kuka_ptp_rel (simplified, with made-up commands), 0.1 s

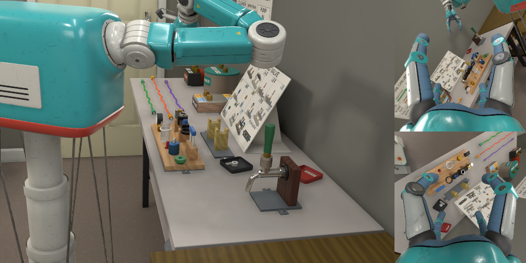R joints 37 86 -6 140 -89 80 -72, 367 -288 1303, 52 26 -81, 67 -71 21, 101, tips 0 -58 123, 56 0 123, 0 56 123, -56 0 123. L joints 35 34 0 92 -57 90 -147, 437 187 1301, -18 -98 -7, -98 18 -4, 126, tips 0 73 123, 73 0 123, 0 -73 123, -73 0 123. Torso joints 640. Base. Camera -1000 -710 1561, 90 24 -36, 27 -96 5

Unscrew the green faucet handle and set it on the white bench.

R: PTP_REL {A1 -9.05, A2 -0.10, A3 10.06, A4 0.03, A5 1.40, A6 3.39, A7 -0.93}
R: GRIP(92.7)
R: SET_thumb({thumb_x 0.0, thumb_y 2.2, thumb_z -0.4})
R: SET_index({index_x -4.2, index_y 0.0, index_z -0.4})
R: SET_middle({middle_x 0.0, middle_y -4.2, middle_z -0.4})
R: SET_ring({ring_x 4.2, ring_y 0.0, ring_z -0.4})
L: PTP_REL {A1 -0.01, A2 0.05, A3 0.06, A4 0.30, A5 0.04, A6 -0.10, A7 0.23}
SET_torso({t1 -0.9})
